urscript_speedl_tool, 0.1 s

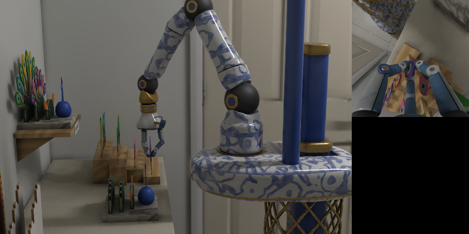R -98 504 1801, 2 99 -10, -100 1 -8, 0, tips 0 -9 145, 5 3 145, -5 4 145. Base. Camera 1394, 0 20 98, 100 1 0

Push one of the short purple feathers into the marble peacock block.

speedl(in_tool([0.132, 0.031, -0.086, 0.01, -0.31, 0.00]), a=5)
rq_move(175)
set_thumb([0.000, 0.000, 0.000])
set_index([0.001, 0.001, 0.011])
set_middle([0.000, 0.000, 0.000])
set_base([0.000, 0.000, 0.00])
